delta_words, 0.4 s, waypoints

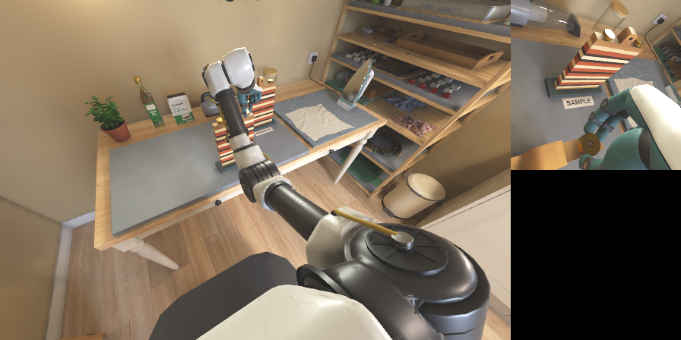R -28 373 602, 0 100 0, 24 0 97, 21, tips 14 28 124, 25 65 126, 6 64 125, -10 42 57, -22 42 51. Base. Head -29 49. Camera 666, 1 78 63, 100 -2 0

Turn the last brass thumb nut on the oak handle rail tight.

R left 1 down 1 away 1 ccw 57 open 7t500497500i500504500m500505500r500499502l501499502 B500500500
